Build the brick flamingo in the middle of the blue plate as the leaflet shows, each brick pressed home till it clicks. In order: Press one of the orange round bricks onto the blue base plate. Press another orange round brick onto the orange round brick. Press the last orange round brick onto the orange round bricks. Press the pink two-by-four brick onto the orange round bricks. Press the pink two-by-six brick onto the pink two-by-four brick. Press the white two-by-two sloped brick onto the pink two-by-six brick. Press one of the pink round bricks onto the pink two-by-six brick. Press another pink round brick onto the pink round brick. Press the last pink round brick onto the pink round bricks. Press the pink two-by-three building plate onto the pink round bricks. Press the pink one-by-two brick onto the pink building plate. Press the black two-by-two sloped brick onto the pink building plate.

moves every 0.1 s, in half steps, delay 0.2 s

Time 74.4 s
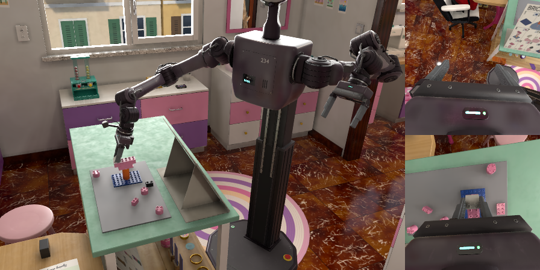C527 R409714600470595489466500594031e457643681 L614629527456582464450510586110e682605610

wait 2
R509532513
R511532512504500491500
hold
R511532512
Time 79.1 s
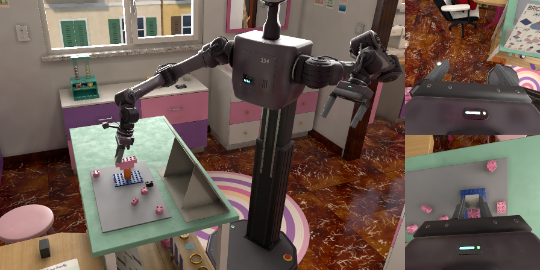C527 R410715601472595489467501594031e457643680 L614629527456582464450510586110e682605610

R501512506500500500513
R500508504498500501500
R497504504
hold
hold
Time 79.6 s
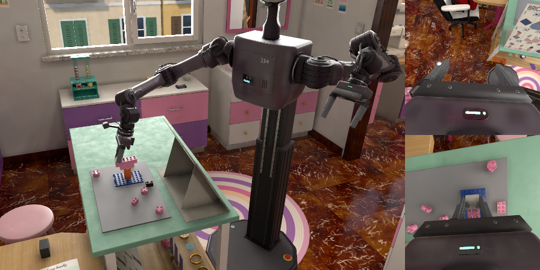C527 R410715601471595489466501594033e457643681 L614629527456582464450510586110e682605610

hold
hold
hold
hold
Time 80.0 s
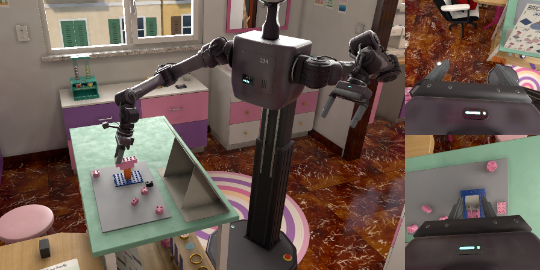C527 R410715601471595489466501594044e457643681 L614629527456582464450510586110e682605610

R497476504500498500506
R491450505499494503500
R463452515498486505500
R433474527498478505500
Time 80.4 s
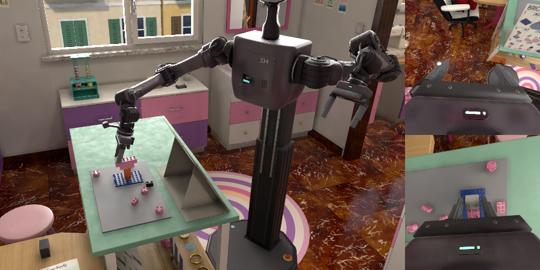C527 R409711601471595488465501594044e457641682 L614629527456582464450510586110e682605610

R416504529496474505500
R413532528496474505500
R421556526497474506500
R433570520495472507500
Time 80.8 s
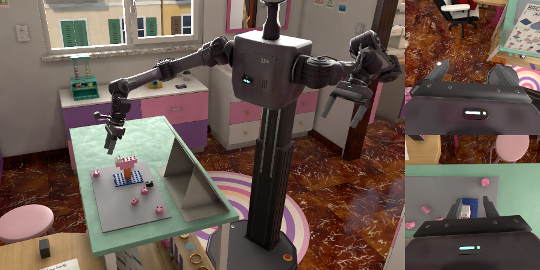C527 R394707605470593481450501587050e455637683 L614629527456582464450510586110e682605610

R456580512495474507500
R474580507497476506500
R488566504497482504500
R496546502497490504500
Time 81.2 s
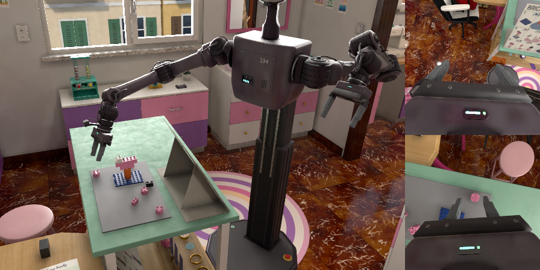C527 R382722609470591473434501575050e456640678 L613629527456582464450510586110e682605610

R500526500
hold
hold
R499518503
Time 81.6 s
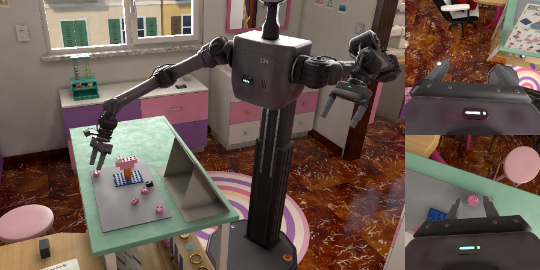C527 R381730609470590470429500570050e456642675 L614629527456582464450510586110e682605610

R499532503500498500500
R500538500
R500538500
R500534500
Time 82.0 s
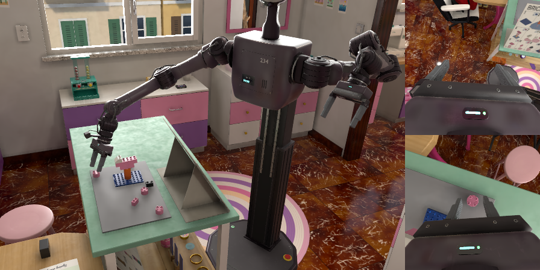C527 R381734609470591470428500570050e457644672 L614629527456582464450510586110e682605610

R499526503
R499516503
R499508503
hold
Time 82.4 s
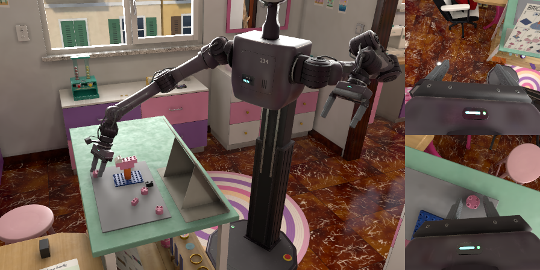C527 R381740608470591470428500570050e458646668 L614629527456582464450510586110e682605610

R499504503500500500470
hold
hold
hold
hold
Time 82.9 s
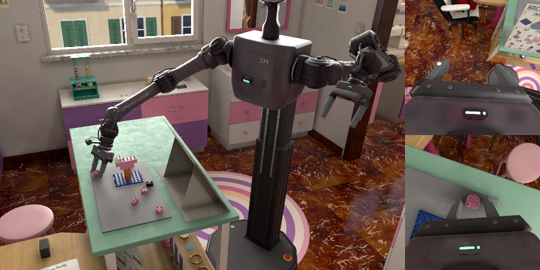C527 R381740609470590470428500570036e458646668 L614629527456582464450510586110e682605610

hold
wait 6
R497504499
hold
R497504499
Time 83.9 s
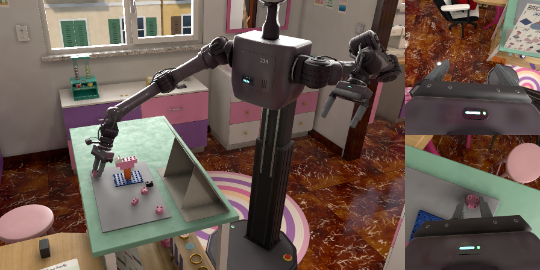C527 R381740609470590470428500570031e458646668 L614629527456582464450510586110e682605610

hold
hold
R499474503
R499442503
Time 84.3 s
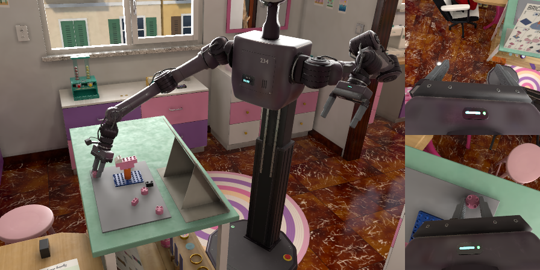C527 R381740608470590470428500570031e458646667 L614629527456582464450510586110e682605610

R498418505499502498500
R502406504499504498500
R517402502500504500500e495476541
R535410502500504500500e498478542
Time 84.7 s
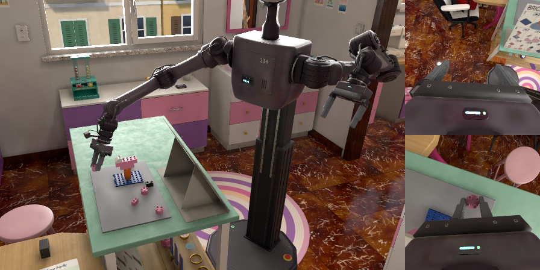C527 R381726608470590470429500570031e455640679 L613629527456582464450510586110e682605610

R560430502499504498500
R581450500499504498500
R596472501499504498500
R600484501499506498500
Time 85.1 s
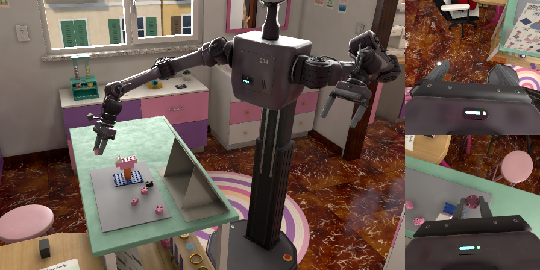C527 R391707608469590471431500573031e456634692 L613629527456583465450510586110e682605610

R603494502
R600500501501504497500
R587516501501504497500
R569530502500504500500
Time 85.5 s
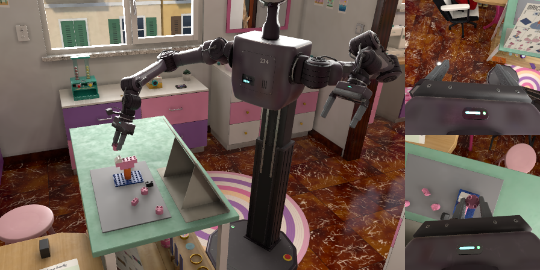C527 R411703607468590471433500575031e458629700 L614629527456583464450510586110e682605610

R539534504
R512528505
R503520505
hold
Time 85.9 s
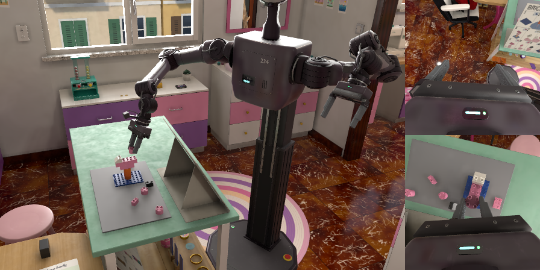C527 R426708607467590473435499576031e460629702 L614629527456582464450510586110e682605610

hold
hold
hold
hold
R499504507
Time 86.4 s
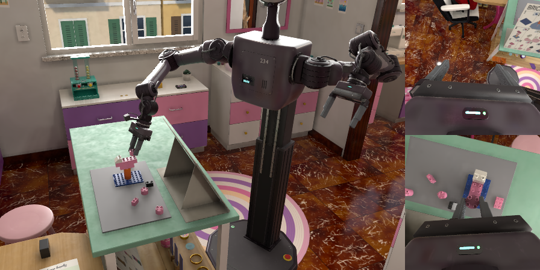C527 R426709606467590473435500576031e460630702 L614629527456582464450510586110e682605610

hold
hold
R501504506
hold
R498500505
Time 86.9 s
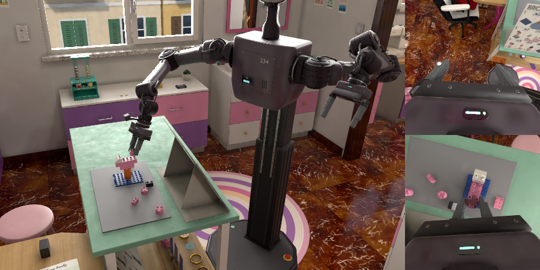C527 R426709607467591473435500576031e460629702 L614629527456582464450510586110e682605610

R489480506
R477460508
R446468509499498498500
R416488509499496498500
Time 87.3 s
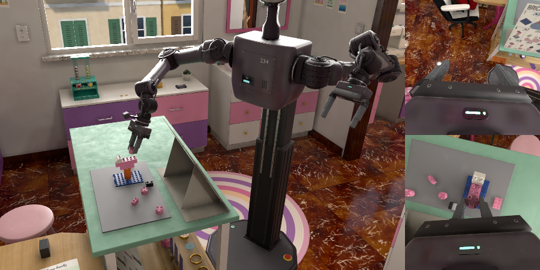C527 R424704607467590473435500576031e459627702 L614629527456582464450510586110e682605610

R403506509499496498500
R401516510500496500500
R403522509500496500500
R406528507500496500500
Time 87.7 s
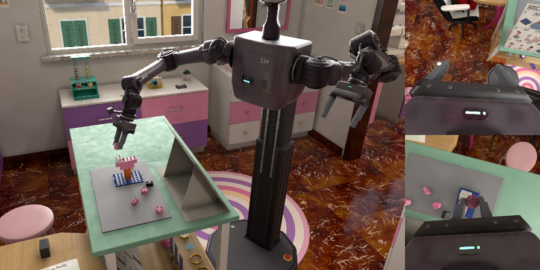C527 R403703608469591471433500574031e457631697 L613629527456582464450510586110e682605610

R415542507501496502500
R429562506499496503500
R451582506499496503500
R471594504500496500500
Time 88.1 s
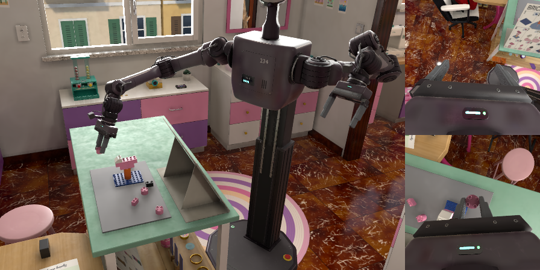C527 R385712609470591470430500572031e455637685 L613629527456582464450510586110e682605610

R488594502500496500500
R496588502499496503500
R499568503
R500546504
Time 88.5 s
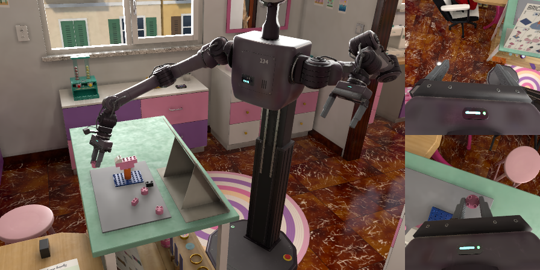C527 R381730609472591470428501569031e456642676 L613629527456582464450510586110e682605610

R499528503
R499520503
hold
R499506503
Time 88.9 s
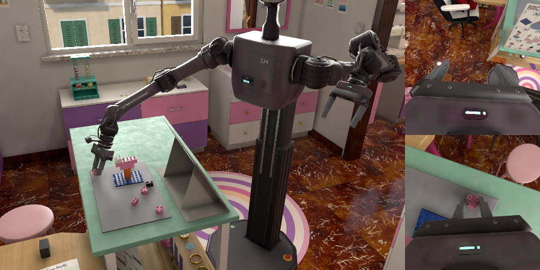C527 R381739609471591469428500569031e458646670 L614629527456582464450510586110e682605610

R497504504
hold
hold
hold
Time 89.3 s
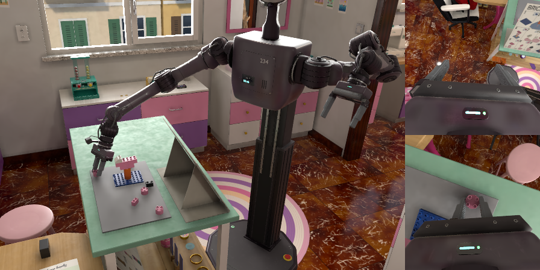C527 R381739609471591469428500569031e458646670 L614629527456582464450510586110e682605610

hold
R498504501
R497504499
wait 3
R499502503500500500517
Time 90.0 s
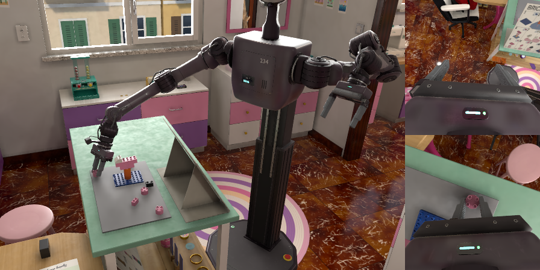C527 R381739609471591469428500569031e458646669 L614629527456582464450510586110e682605610

hold
hold
R498504501
hold
hold
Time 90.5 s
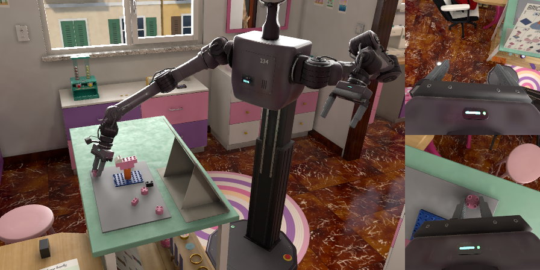C527 R381739609471591469428500569033e458646669 L614629527456582464450510586110e682605610

hold
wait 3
R499494503
R499476503
R497464504
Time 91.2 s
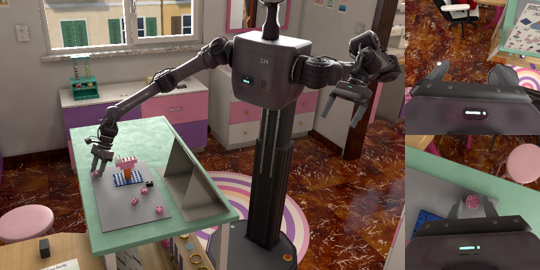C527 R381739608471591469428500569048e457646670 L614629527456582464450510586110e682605610

R499462503
R499474503
R499490503
hold
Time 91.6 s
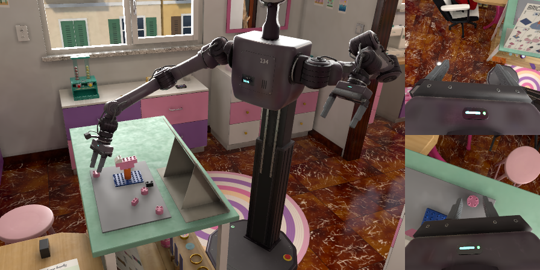C527 R381731609470590469428500569048e456643675 L614629527456582464450510586110e682605610

hold
hold
R498500501499500498503
R496498502
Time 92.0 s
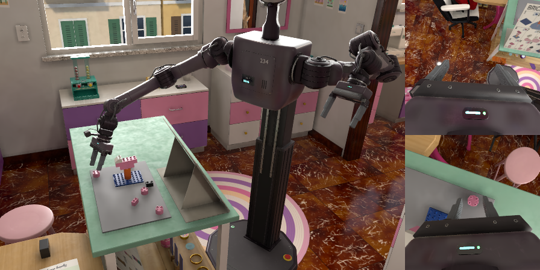C527 R381730609471591469428500569048e456643675 L613629527456582464450510586110e682605610

hold
hold
R500502500500500500503
hold
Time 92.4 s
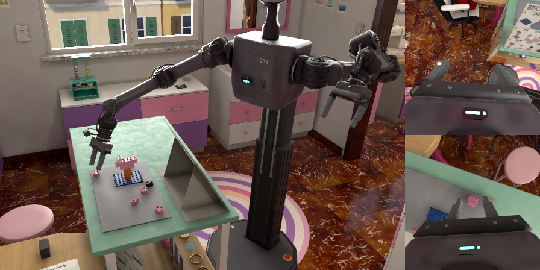C527 R381730609471591469428501569051e456642675 L614629527456582464450510586110e682605610

hold
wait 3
R497524504
R498542505
R501546502
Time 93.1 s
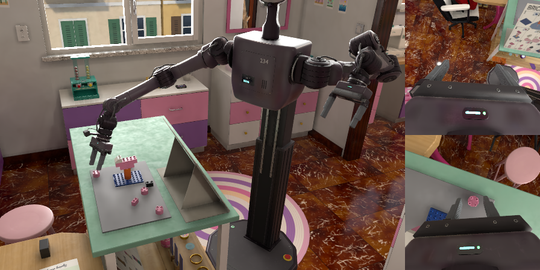C527 R381730608471591469428500569051e456643674 L614629527456582464450510586110e682605610

R499538503
R499524503
hold
hold
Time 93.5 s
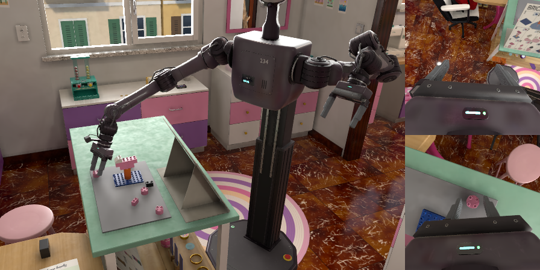C527 R381738609471591469428500569051e457645669 L613629527456582464450510586110e682605610

R498502505501500502469
hold
R499504503
hold
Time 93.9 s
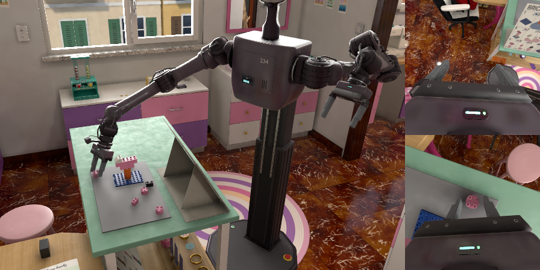C527 R381738609470591470428500569051e457645670 L614629527456582464450510586110e682605610

hold
hold
hold
hold
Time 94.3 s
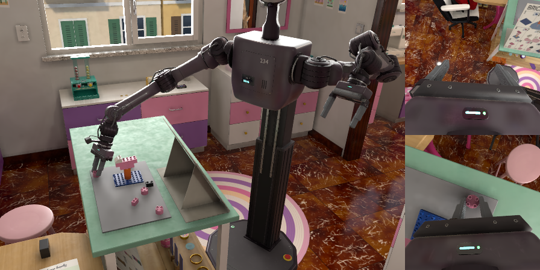C527 R381739609470591470428499569030e457645670 L614629527456582464450510586110e682605610

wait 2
R498474501499502498500
R498442501
R497418504500502500500
R503408505500504500500
R518406504499506498500e496474539
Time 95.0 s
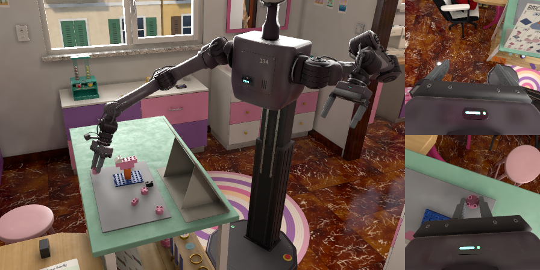C527 R381730609470591470428500570030e456641677 L613629527456583464450510586110e682605610

R537412501499504498500
R561430499500504500500
R583452499500506500500
R595474499499506498500
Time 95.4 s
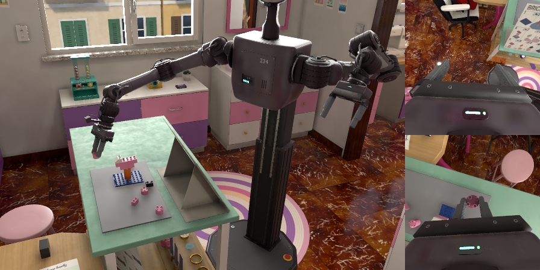C527 R385711609469591471431500572030e455636686 L614629527456582464450510586110e682605610

R598486497499504498500
R601494498499504498500
R601502498499506498500
R586518499499506498500
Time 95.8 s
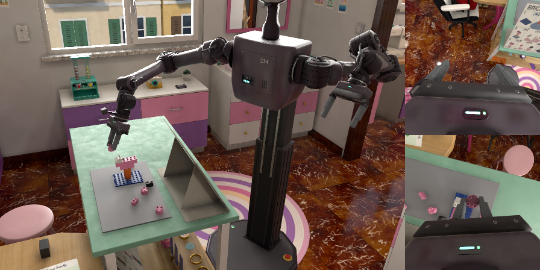C527 R408702607468590472434499575030e458629699 L614629527456582464450510586110e682605610

R566532501
R538534503
R514528504
R503518505
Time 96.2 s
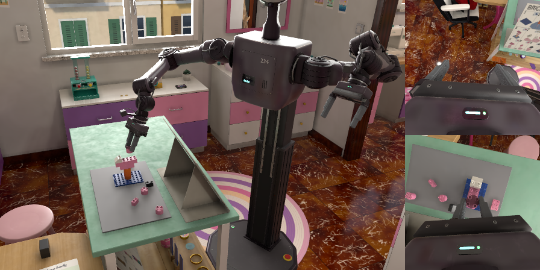C527 R425706606467591473436500577030e459629702 L614629527456582464450510586110e682605610

hold
R500506504
hold
R498504505500502500500
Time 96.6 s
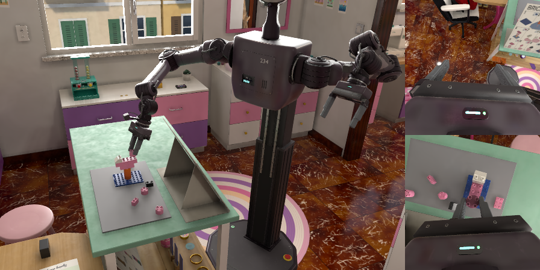C527 R426708606467591473436500577030e460630702 L613629527456582464450510586110e682605610

hold
hold
hold
hold
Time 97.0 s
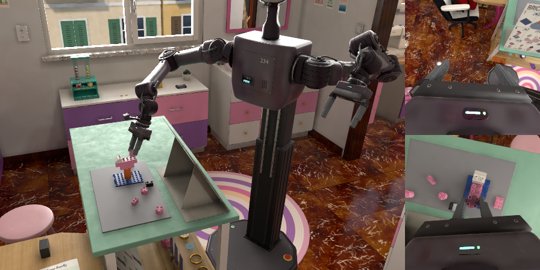C527 R425708606467591473437500577030e460630701 L614629527456582464450510586110e682605610

R501504506
R502504508
hold
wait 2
R498512505501500497500
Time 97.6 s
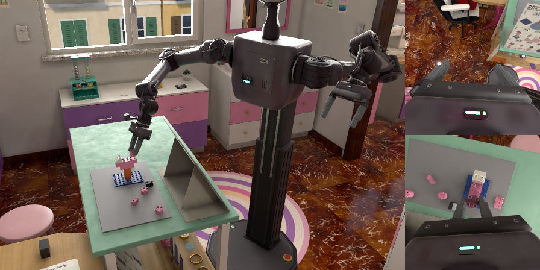C527 R426708607467591473437500577030e460630702 L614629527456582464450510586110e682605610

R497518504502500495500
R497518504502500495500
R498512505
hold
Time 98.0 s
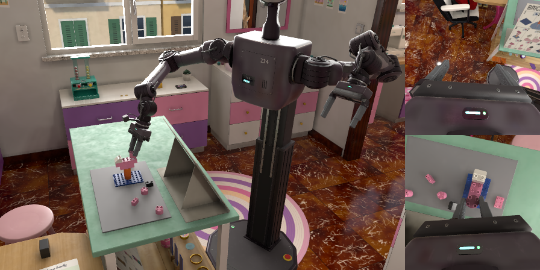C527 R425711606470592474436501577030e460632700 L614629527456582464450510586110e682605610

R501506506
hold
hold
hold
